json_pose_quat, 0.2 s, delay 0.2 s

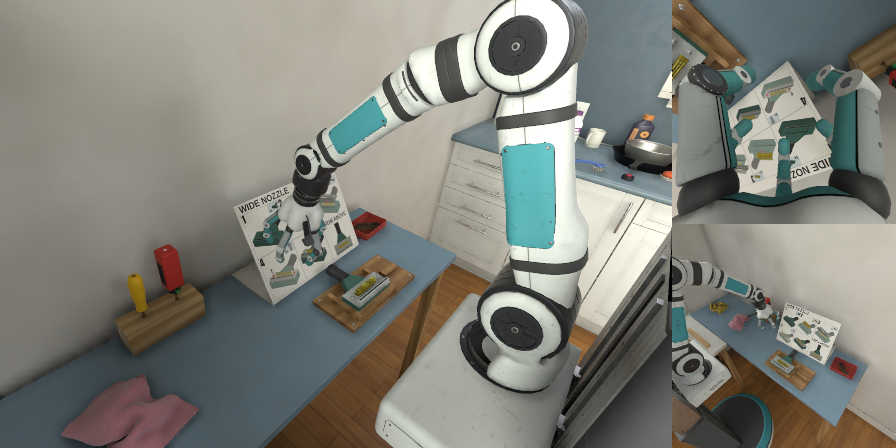R 567 1 238, 26 0 -96, 96 -1 26, 96, tips 0 -61 147, 50 -16 147, 31 44 147, -31 43 147, -50 -16 147. Base. Camera 49 496 753, 52 -67 -53, -75 -65 8
{"arm": {"position": [0.567, 0.001, 0.238], "rotation": [0.095, 0.703, 0.699, 0.092], "gripper": 0.096, "thumb": [0.000, -0.061, 0.147], "index": [0.050, -0.016, 0.147], "middle": [0.031, 0.044, 0.147], "ring": [-0.031, 0.043, 0.147], "little": [-0.050, -0.016, 0.147]}, "base": [0.000, 0.000, 0.000]}

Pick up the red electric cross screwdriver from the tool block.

{"arm": {"position": [0.626, 0.080, 0.260], "rotation": [0.094, 0.700, 0.700, 0.106], "gripper": 0.072, "thumb": [0.000, -0.046, 0.147], "index": [0.039, -0.012, 0.147], "middle": [0.024, 0.033, 0.147], "ring": [-0.024, 0.034, 0.147], "little": [-0.039, -0.012, 0.147]}}
